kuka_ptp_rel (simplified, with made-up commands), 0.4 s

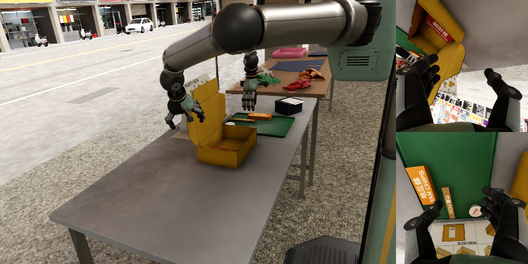R joints 94 50 -117 98 -66 -1 48, 514 -311 130, 0 1 -100, 1 100 1, 76, tips 0 -48 145, 23 46 146, 0 46 147, -23 46 146. L joints 99 58 -114 96 -42 22 -1, 599 237 241, 20 -55 -81, 73 64 -25, 90, tips 0 55 145, 23 -53 147, 0 -53 147, -23 -53 147. Torso joints 839. Base. Camera 71 1092 614, 45 -80 -39, -89 -45 -9

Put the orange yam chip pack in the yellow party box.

R: PTP_REL {A1 1.38, A2 8.49, A3 -2.92, A4 -5.33, A5 1.28, A6 2.11, A7 -13.70}
R: GRIP(76.6)
L: PTP_REL {A1 -0.12, A2 -0.07, A3 -0.03, A4 -0.09, A5 0.11, A6 -0.02, A7 -0.04}
L: GRIP(90.7)
SET_torso({t1 1.0})
